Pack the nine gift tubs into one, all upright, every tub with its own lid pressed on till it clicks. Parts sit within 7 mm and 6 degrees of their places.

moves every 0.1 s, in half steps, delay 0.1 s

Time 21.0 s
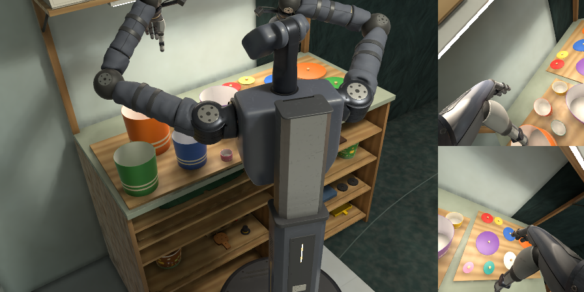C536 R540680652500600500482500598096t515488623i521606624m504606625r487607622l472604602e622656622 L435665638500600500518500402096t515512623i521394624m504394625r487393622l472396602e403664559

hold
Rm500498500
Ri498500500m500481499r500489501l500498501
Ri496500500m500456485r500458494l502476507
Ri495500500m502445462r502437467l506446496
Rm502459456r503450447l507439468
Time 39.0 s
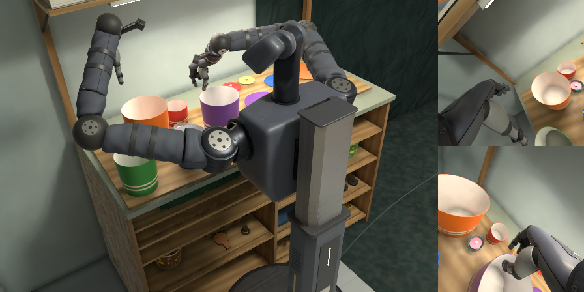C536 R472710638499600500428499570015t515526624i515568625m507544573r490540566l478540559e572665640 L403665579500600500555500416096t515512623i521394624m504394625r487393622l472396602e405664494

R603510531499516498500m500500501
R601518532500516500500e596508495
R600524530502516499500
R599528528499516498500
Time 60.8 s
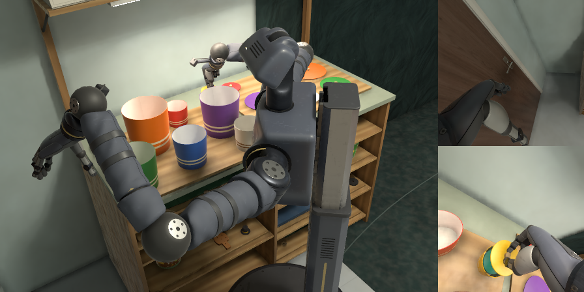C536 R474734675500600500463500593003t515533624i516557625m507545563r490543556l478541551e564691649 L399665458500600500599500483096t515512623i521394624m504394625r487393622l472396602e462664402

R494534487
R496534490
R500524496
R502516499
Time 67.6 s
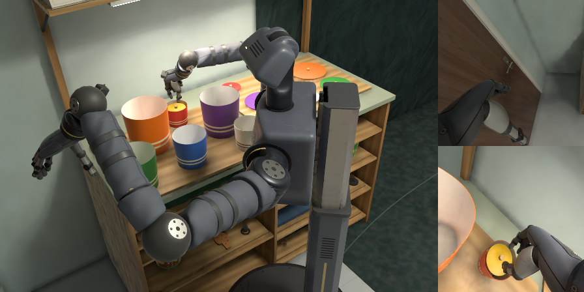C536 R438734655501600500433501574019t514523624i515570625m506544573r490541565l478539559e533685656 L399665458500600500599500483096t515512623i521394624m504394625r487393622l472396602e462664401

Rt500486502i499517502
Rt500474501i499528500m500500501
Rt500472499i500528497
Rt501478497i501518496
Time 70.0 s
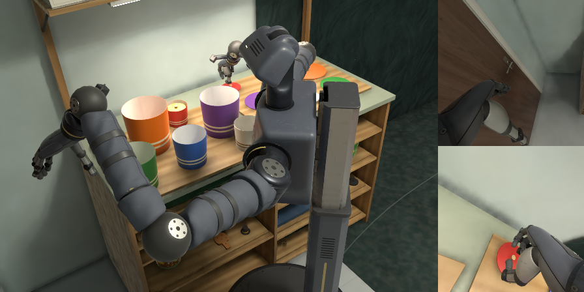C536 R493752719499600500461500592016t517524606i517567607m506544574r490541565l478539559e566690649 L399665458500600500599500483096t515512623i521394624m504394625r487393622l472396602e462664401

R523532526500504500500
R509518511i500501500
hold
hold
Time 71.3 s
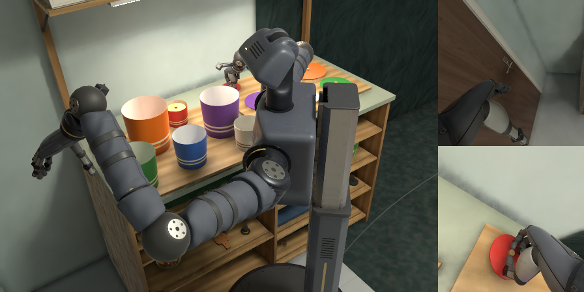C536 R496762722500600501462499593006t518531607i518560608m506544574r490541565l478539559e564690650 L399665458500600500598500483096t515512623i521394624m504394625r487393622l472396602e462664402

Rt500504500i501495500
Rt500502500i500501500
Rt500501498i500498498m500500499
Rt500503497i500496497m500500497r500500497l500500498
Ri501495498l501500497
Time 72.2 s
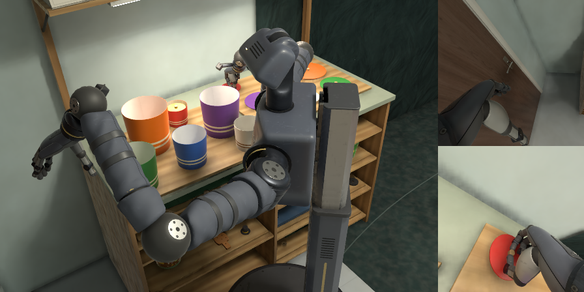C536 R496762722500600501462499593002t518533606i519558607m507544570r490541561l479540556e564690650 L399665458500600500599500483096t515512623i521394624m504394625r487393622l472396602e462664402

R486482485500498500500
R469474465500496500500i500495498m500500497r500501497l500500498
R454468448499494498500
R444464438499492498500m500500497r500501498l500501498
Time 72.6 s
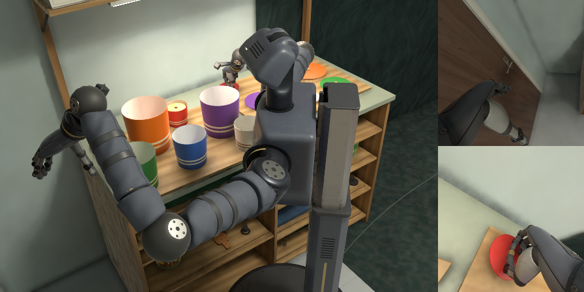C536 R491758717500600501461499592002t518533606i518558608m507544566r490541558l479540554e565689649 L399665458500600500599500483096t515512623i521394624m504394625r487393622l472396602e462664402

R439462434500490500500e496506500
R438460433500490500500t500504498m500501498r499501498l500501499
R439458432500488500500
R439458432500486500500
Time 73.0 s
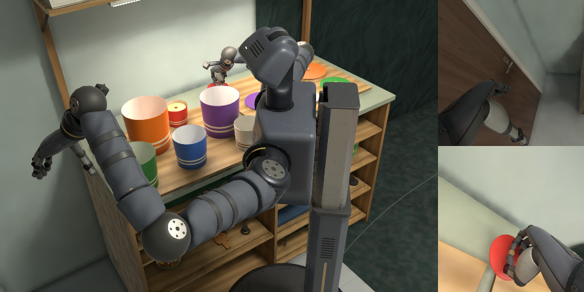C536 R478749702500600501454499589003t518533606i518557608m507545563r490542556l478541552e563689650 L399665458500600500599500483096t515512623i521394624m504394625r487393622l472396602e462664401

R439456432498488501500r500501499l500501499
R438458430497488499500
R439460432499486498500
R437464431500486500500
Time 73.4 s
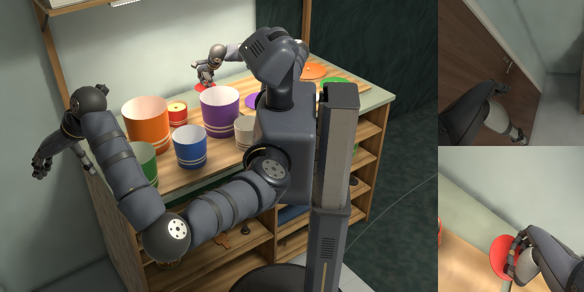C536 R465740687500600501445500584003t518533606i518557608m507545563r490543555l478542551e557688652 L399665458500600500599500483096t515512623i521394624m504394625r487393622l472396602e462664401

R436470429498488501500
R435478427500488500500
R434486426500488500500
R437494431500490500500
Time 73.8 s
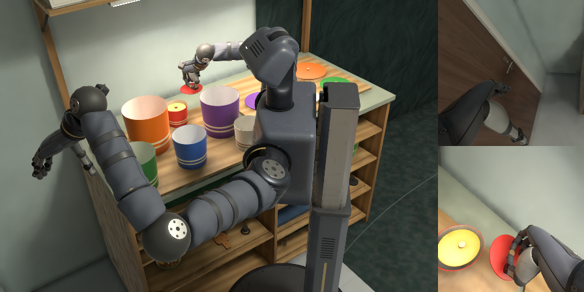C536 R451734671500600501438499578003t518533606i518557608m507545563r490543555l478542551e546686655 L399665458500600500599500483096t515512623i521394624m504394625r487393622l472396602e462664401

R443500437498492501500
R456504452498494501500
R470504467500496500500
R485502483
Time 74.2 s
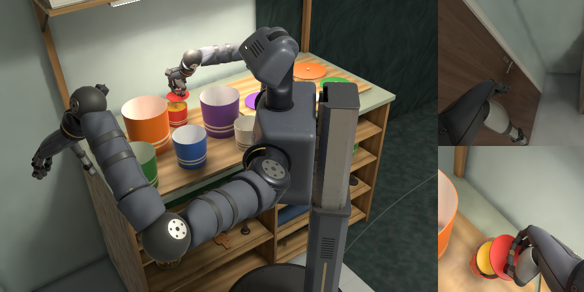C536 R439734659500600500433500575003t518533606i518557608m507545563r490543555l478542551e535685656 L399665458500600500599500483096t515512623i521394624m504394625r487393622l472396602e462664401

hold
hold
hold
hold
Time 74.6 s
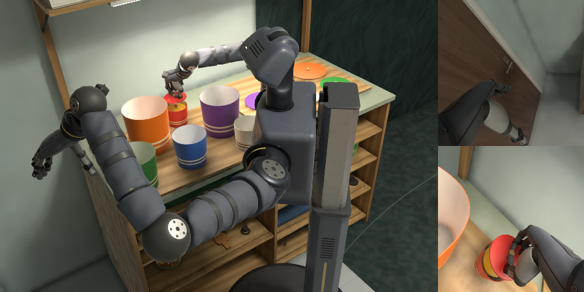C536 R438734657500600500433500574003t518533606i518557608m507545563r490543555l478542551e535685656 L399665458500600500599500483096t515512623i521394624m504394625r487393622l472396602e462664401

R502514492
R502526485
R502528487
R501524495
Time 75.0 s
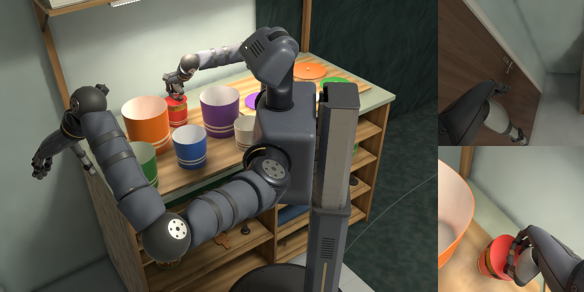C536 R439738655500600500433500574003t518533606i518557608m507545563r490543555l478542551e534686656 L399665458500600500599500483096t515512623i521394624m504394625r487393622l472396602e462664401

R500518500
R499512503
R499508503
R498506504
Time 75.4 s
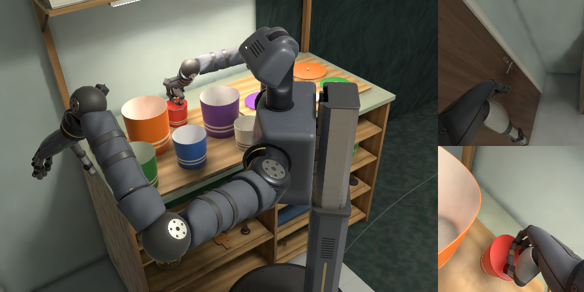C536 R439742655500600500433500574003t518533606i518557608m507545563r490543555l478542551e534686656 L399665458500600500599500483096t515512623i521394624m504394625r487393622l472396602e462664401

R497508502504500502500
R500510500505500504500
R502514499
R503522501
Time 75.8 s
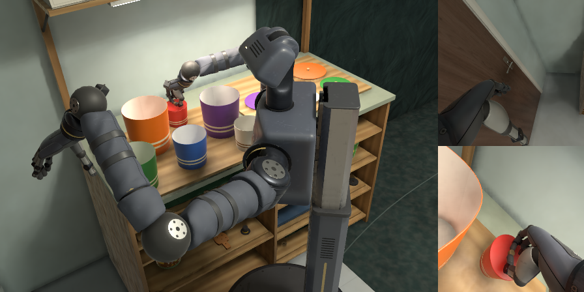C536 R438743656498600503433496574002t518534606i518558608m507545563r490543555l478542551e534686656 L399665458500600500599500483096t515512623i521394624m504394625r487393622l472396602e462664401

R501534502
R501542502t500502499i501495498
R501542502
hold
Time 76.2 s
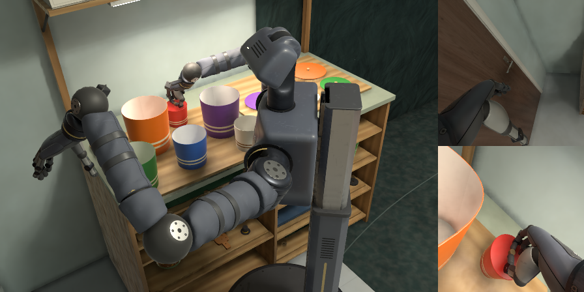C536 R438744656496600503433495574002t518535604i518559606m507545563r490543555l478542551e534686656 L400665457500600500598500483096t515512623i521394624m504394625r487393622l472396602e462664401

R499540503
hold
R499538503
R499522503
R499506503
R499498503 L494500506
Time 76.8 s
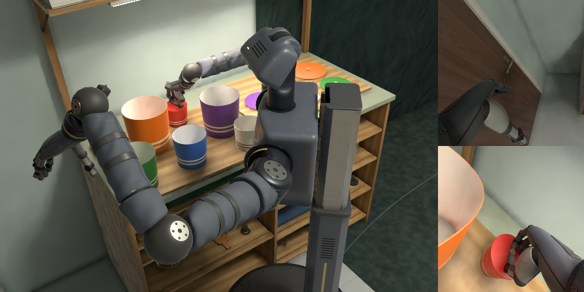C536 R438744656497600503433496574002t518535605i518559606m507545563r490543555l478542551e534686656 L400665457500600500599500483096t515512623i521394624m504394625r487393622l472396602e462664401

R501492502
R504480495
R506464491500498500500
R506446487 L500500500
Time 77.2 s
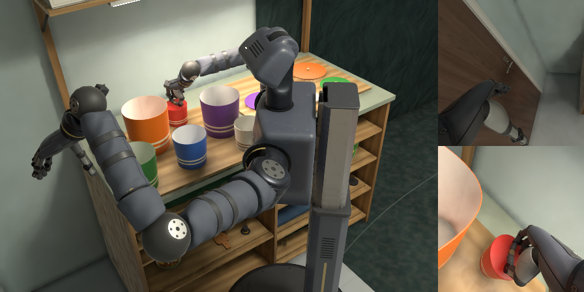C536 R438741655498600502433497574002t518534606i519558608m507545563r490543555l478542551e535686656 L399665458500600500599500483096t515512623i521394624m504394625r487393622l472396602e462664401

R509432485500498500500
R510416482500496500500
R510404482
R510400482500496500500
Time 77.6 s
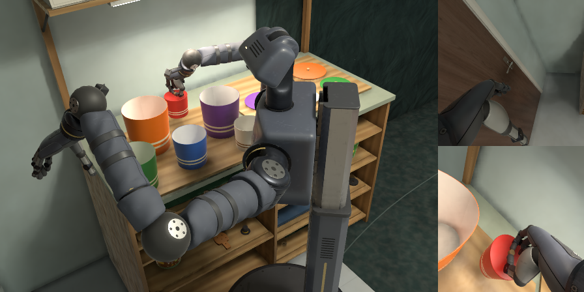C536 R440724652498600503431496573002t518534606i519558608m507545563r490543555l478542551e536684656 L399665458500600500599500483096t515512623i521394624m504394625r487393622l472396602e462664401

R510402482499496498500e490478499 Le500502500
R510414482499496498500
R510424482
R510450482499496498500
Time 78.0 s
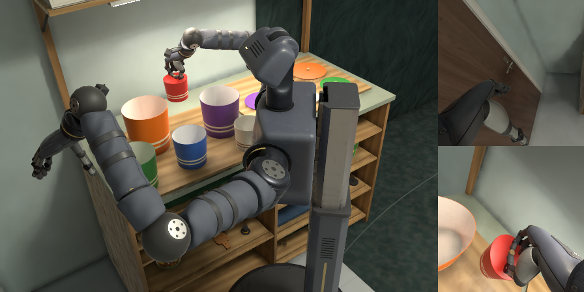C536 R443704648498600502429497571002t518534606i519558608m507545563r490543555l478542551e534680655 L399665458500600500599500483096t515512623i521394624m504394625r487393622l472396602e462664402

R508470483
R505486490
hold
hold
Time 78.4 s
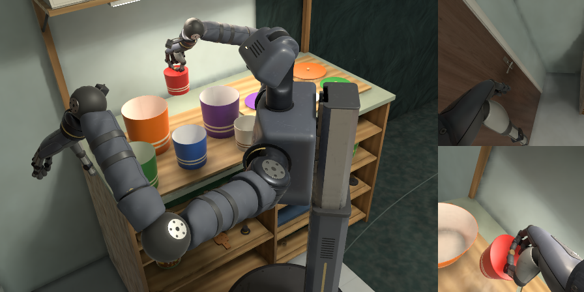C536 R444698645498600502428497570002t518534606i519558608m507545563r490543555l478542551e534679655 L399665458500600500599500483096t515512623i521394624m504394625r487393622l472396602e462664402

hold
hold
B496500502
B488500505
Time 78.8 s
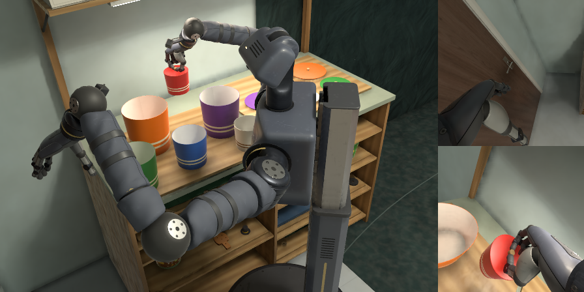C536 R444699645498600502428498570002t518534606i519558608m507545563r490543555l478542551e534679655 L399665458500600500599500483096t515512623i521394624m504394625r487393622l472396602e463664401

B479500509
Rt500503498 B469500513
R508496498501500502500 B460499517
B453499521
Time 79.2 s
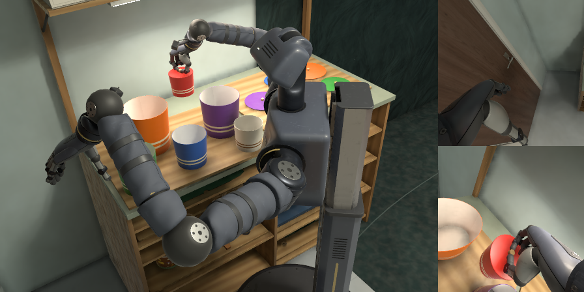C536 R452699639498600502426498567002t518534606i519558608m507545563r490543555l478542551e541679653 L414665450500600500599500487096t515512623i521394624m504394625r487393622l472396602e480664396

R503498498 L505498497 B447499522
R502498499 B441499524
R502498499 B436498527
B433498528
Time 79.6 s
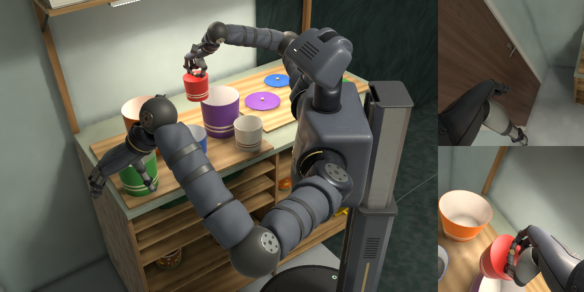C536 R468699628498600502421497561002t518534606i519558608m507545563r490543555l478542551e556679649 L445665437500600500600500494096t515512623i521394624m504394625r487393622l472396602e514664388

B432498527
B433498527
B434498527
B437498525
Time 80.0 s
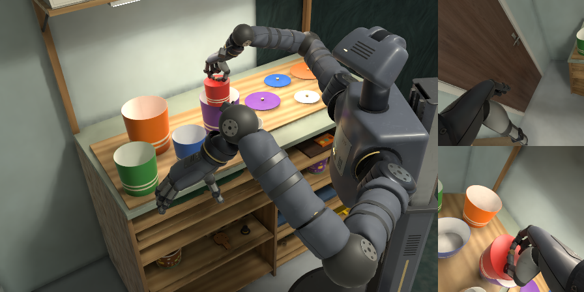C536 R488698618498600502416497554002t518534606i519558608m507545563r490543555l478542551e574679646 L482665425500600500600500503096t515512623i521394624m504394625r487393622l472396602e555664383

B442499523
B447499521
B453499519
B462499516
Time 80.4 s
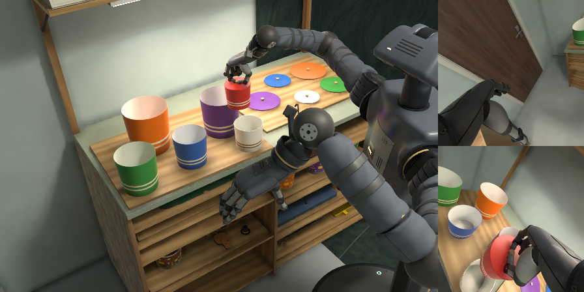C536 R505698611497600501412497548002t518534606i519558608m507545563r490543555l478542551e588679645 L512665418500600500600500510096t515512623i521394624m504394625r487393622l472396602e587664381

R498500501 L496502500 B471499512
B479500508
L508498509 B488500503
hold
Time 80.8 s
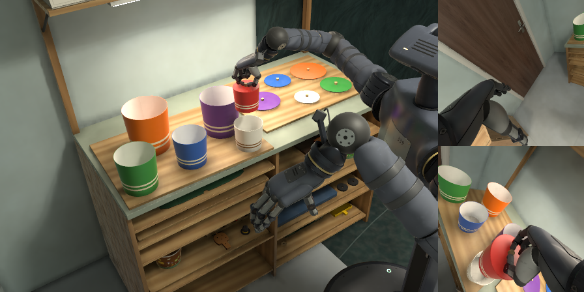C536 R511698608498600502411497546002t518534606i519558608m507545563r490543555l478542551e596680645 L523665416500600500599500512096t515512623i521394624m504394625r487393622l472396602e601664380

hold
hold
hold
hold
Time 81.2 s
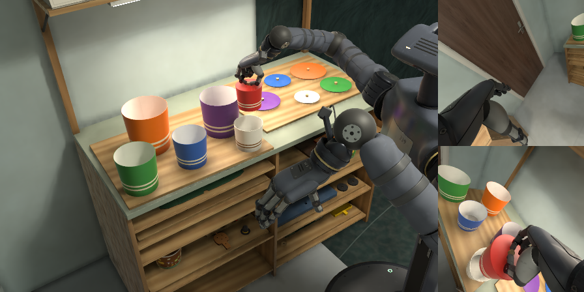C536 R512698608498600502411497546002t518534606i519558608m507545563r490543555l478542551e596680645 L523666416500600500599500512096t515512623i521394624m504394625r487393622l472396602e602664380

hold
hold
hold
hold
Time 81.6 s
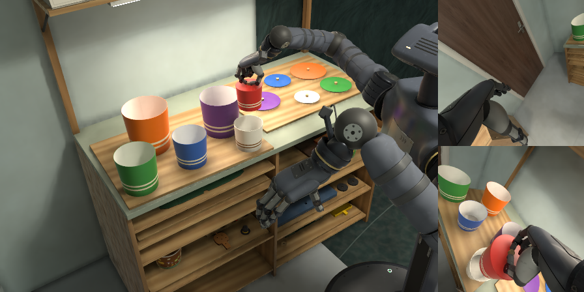C536 R512698609498600501411497546002t518534606i519558608m507545563r490543555l478542551e596680645 L524665416500600500599500512096t515512623i521394624m504394625r487393622l472396602e602664380

hold
hold
R502516503
R499534503
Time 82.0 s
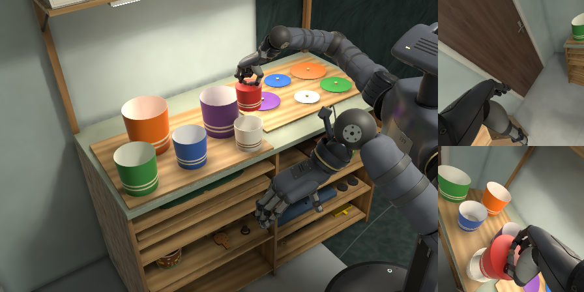C536 R512699609498600501411497546002t518534606i519558608m507545563r490543555l478542551e596680645 L524665416500600500599500512096t515512623i521394624m504394625r487393622l472396602e602664380

R497552502500502500500
R497562502
R498554504
R499540503
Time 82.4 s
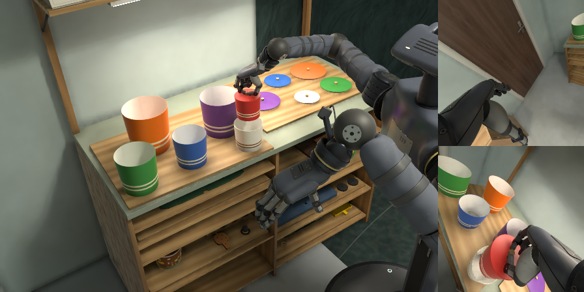C536 R511711609498600502412498547002t518534606i519558608m507545563r490543555l478542551e598683646 L523665416500600500599500512096t515512623i521394624m504394625r487393622l472396602e602664380

R501520502
R503508501
hold
hold
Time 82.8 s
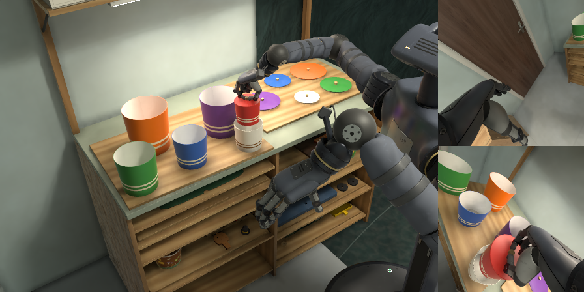C536 R510714609498600502412497547002t518534606i519558608m507545563r490543555l478542551e599683646 L523665416500600500599500512096t515512623i521394624m504394625r487393622l472396602e602664380

hold
hold
R505500501
R507500503
hold
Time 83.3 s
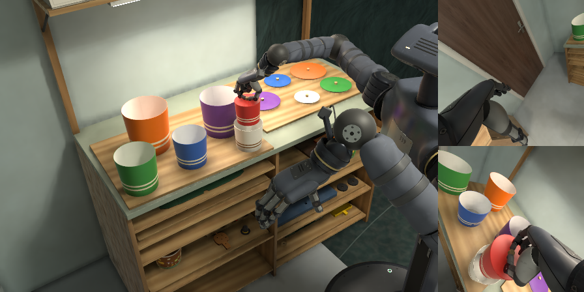C536 R511714609498600502412497547002t518534606i519558608m507545563r490543555l478542551e599683646 L523665416500600500599500512096t515512623i521394624m504394625r487393622l472396602e602664380

hold
hold
hold
R504518500501500502500
R504538500502500503500
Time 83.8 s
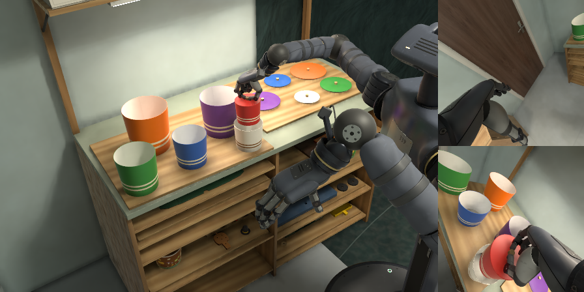C536 R511715609497600502412497547002t518534606i519558608m507545563r490543555l478542551e600684646 L523665416500600500599500512096t515512623i521394624m504394625r487393622l472396602e602664380

R504560500
R503576501
R503584501
R503580501
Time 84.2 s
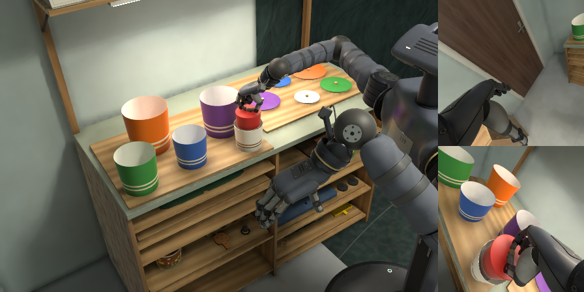C536 R511731609496600503412496547002t518534606i518558608m507545563r490543555l478542551e602685647 L523665416500600500599500512096t515512623i521394624m504394625r487393622l472396602e602664380

R503564501
R503546501
R503528501499500503500
R503516501
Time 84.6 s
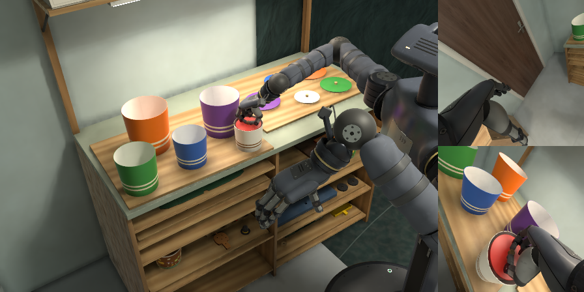C536 R511741609496600502412495547002t518534606i518558608m507545563r490543555l478542551e602686647 L523665416500600500599500512096t515512623i521394624m504394625r487393622l472396602e602664380

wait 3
R503502501
R503504501
hold
hold
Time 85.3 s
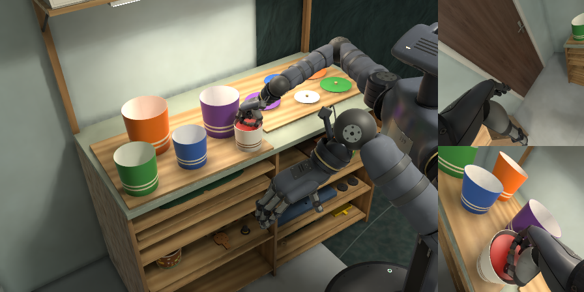C536 R511742609495600502412495547002t518534605i518558607m507545563r490543555l478542551e602686647 L523665416500600500599500512096t515512623i521394624m504394625r487393622l472396602e602664380

hold
Rt500502499i500498499
R503500501t500500501i500499500
R503498501t500498500i500501500
R501494502t500497500i500503500
R501486502t500496499i500504499
R504480502t500494502i499506500m500499503r500499502l500499501
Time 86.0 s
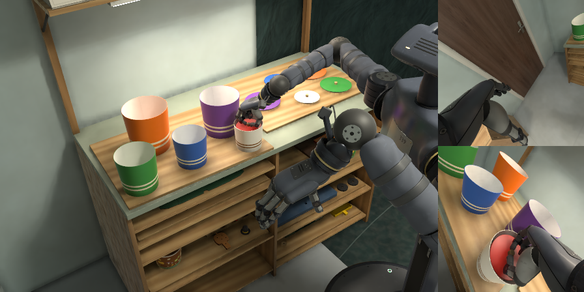C536 R511741609496600502412495547006t518532606i518561608m507545563r490543555l478542551e602686647 L523665416500600500599500512096t515512623i521394624m504394625r487393622l472396602e602664380

R512474512500502500500t500497500m500499506r500498506l501497503
R522472524500504500500t500499500r500499504l500499504
R540480546500510500500m500500506r500497504l500499503
R560492567499516498500m500500505r500499505l500501504
